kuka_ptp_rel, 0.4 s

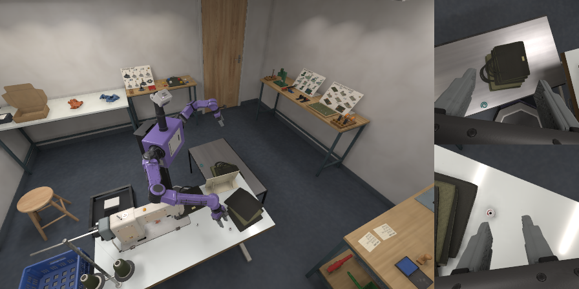R joints 93 59 68 85 55 63 35, 627 -402 134, 41 -13 -90, -30 -95 0, 42. L joints 134 98 75 131 43 122 5, 407 402 373, 41 11 -91, 26 -96 0, 80. Torso joints 773. Base. Camera 733 -1006 1359, -19 73 -66, 96 26 1

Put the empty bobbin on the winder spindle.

R: PTP_REL {A1 -8.54, A2 -11.25, A3 1.63, A4 -15.64, A5 6.66, A6 -7.91, A7 -5.16}
R: GRIP(37.9)
L: PTP_REL {A1 -0.27, A2 0.06, A3 0.31, A4 0.08, A5 0.03, A6 0.00, A7 0.02}
